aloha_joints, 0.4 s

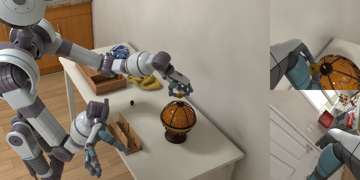R joints 30 -1 22 133 -63 -81 101, 490 -587 479, 69 -68 -25, -70 -72 0, 119, tips 21 -14 152, 30 130 154, 6 130 155. L joints 61 16 -38 87 20 -92 40, 830 61 289, 0 -1 -100, -100 -9 0, 20, tips 25 -30 134, 25 -85 135, 9 -56 79. Torso joints 562. Base. Camera 558 -1369 1379, 1 80 -59, 100 1 2
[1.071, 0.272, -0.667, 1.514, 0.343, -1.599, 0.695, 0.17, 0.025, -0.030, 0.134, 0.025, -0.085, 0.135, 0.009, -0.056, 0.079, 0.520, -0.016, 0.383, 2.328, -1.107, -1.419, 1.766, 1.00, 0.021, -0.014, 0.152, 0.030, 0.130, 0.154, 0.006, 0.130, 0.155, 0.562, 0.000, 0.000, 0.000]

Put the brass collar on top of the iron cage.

[1.074, 0.241, -0.666, 1.489, 0.340, -1.585, 0.710, 0.04, 0.026, -0.044, 0.129, 0.028, -0.071, 0.129, 0.009, -0.055, 0.079, 0.520, -0.016, 0.384, 2.328, -1.107, -1.419, 1.766, 1.00, 0.021, -0.014, 0.152, 0.030, 0.130, 0.154, 0.006, 0.130, 0.155, 0.562, 0.000, 0.000, 0.000]
